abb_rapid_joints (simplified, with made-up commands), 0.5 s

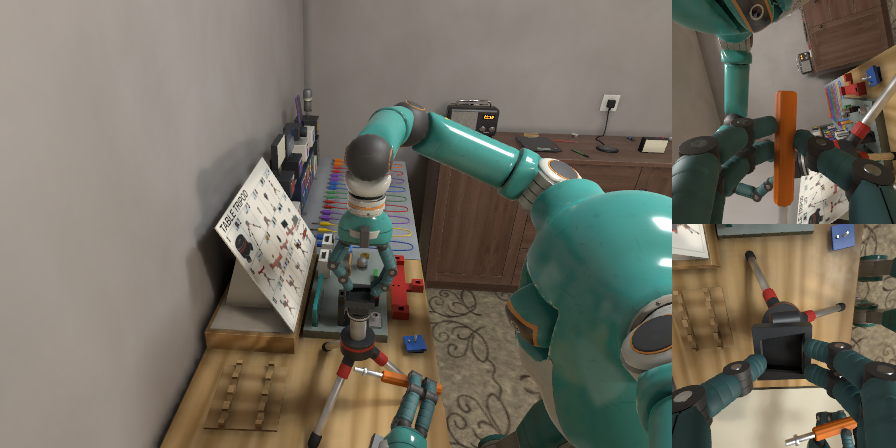R joints 128 43 -77 95 -70 93 80, 452 3 281, 1 0 -100, -100 -1 -1, 30, tips 0 -23 145, 12 24 146, -12 24 146. L joints 67 85 -74 106 9 71 36, 362 161 208, -25 -96 10, 28 -17 -94, 11, tips 0 15 145, 12 -13 146, -12 -12 146. Torso joints 416. Base. Camera 453 655 747, 6 -88 -47, -100 -8 1
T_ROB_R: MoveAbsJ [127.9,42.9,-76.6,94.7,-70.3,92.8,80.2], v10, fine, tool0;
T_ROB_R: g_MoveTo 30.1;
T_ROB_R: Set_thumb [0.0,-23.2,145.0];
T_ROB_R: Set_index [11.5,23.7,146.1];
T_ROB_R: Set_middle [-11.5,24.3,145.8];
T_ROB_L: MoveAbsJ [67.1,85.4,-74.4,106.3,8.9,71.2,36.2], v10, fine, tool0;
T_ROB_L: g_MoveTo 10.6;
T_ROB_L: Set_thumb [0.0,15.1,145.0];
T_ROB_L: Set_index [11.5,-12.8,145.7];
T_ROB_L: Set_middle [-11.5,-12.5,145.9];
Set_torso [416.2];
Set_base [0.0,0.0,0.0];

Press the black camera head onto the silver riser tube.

T_ROB_R: MoveAbsJ [127.4,42.8,-76.8,95.1,-70.7,92.3,80.4], v20, fine, tool0;
T_ROB_R: g_MoveTo 21.4;
T_ROB_R: Set_thumb [0.0,-22.5,145.3];
T_ROB_R: Set_index [11.5,21.5,146.9];
T_ROB_R: Set_middle [-11.5,21.1,146.5];
T_ROB_L: g_MoveTo 0.0;
T_ROB_L: Set_thumb [0.0,-17.8,126.0];
T_ROB_L: Set_index [11.5,12.5,133.3];
T_ROB_L: Set_middle [-11.5,14.6,130.8];
Set_base [0.0,-0.1,0.0];
